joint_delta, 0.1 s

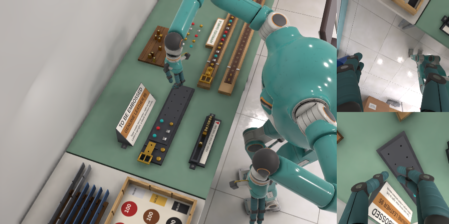R joints 128 65 -95 103 106 -77 -62, 512 -146 93, -1 3 -100, -57 82 3, 18, tips 0 -18 146, 12 17 146, -12 17 147. L joints -22 95 79 109 -72 115 -66, 330 479 235, 0 0 -100, 0 -100 0, 126, tips 0 75 145, 12 -74 147, -12 -74 147. Torso joints 368. Base. Camera 634 978 1394, -5 -60 -80, -100 9 0

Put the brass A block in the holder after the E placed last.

R493563479477499502537499t500500500i500499500m500500500 L500501501500500501500500 T499 B500500500
